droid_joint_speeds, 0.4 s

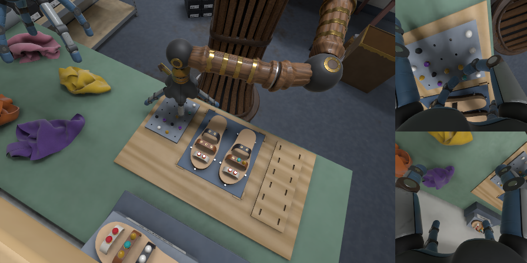R joints 93 92 -68 109 95 -95 -43, 555 -607 350, 28 1 -96, 47 87 14, 195, tips 0 -110 179, 109 0 179, 0 109 179, -109 0 179. L joints -5 76 -88 90 76 -93 102, 518 -255 55, 0 0 -100, -99 -13 0, 22, tips 0 21 163, 145 0 158, 0 -21 163, -146 0 158. Torso joints 265. Camera 945 -174 743, -42 0 -91, -13 99 6

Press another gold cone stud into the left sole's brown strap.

[0.00, 0.00, 0.00, 0.00, 0.00, 0.00, 0.00, 0.00, 0.000, 0.000, 0.000, 0.000, 0.000, 0.000, 0.000, 0.000, 0.000, 0.000, 0.000, 0.000, -0.01, -0.06, -0.03, -0.04, -0.06, 0.04, -0.03, 0.89, 0.000, 0.000, 0.000, 0.000, 0.000, 0.000, 0.000, 0.000, 0.000, 0.000, 0.000, 0.000, 0.000]
